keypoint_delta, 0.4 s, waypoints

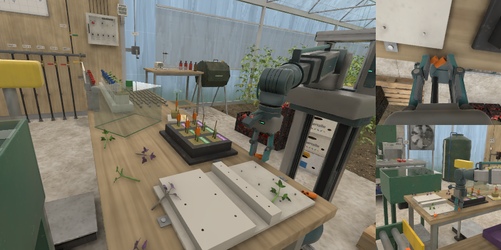R 247 283 539, -1 100 -1, -63 0 78, 32. Camera 1174, 2 35 94, 100 -7 0

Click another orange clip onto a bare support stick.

R475469543460497483523502497
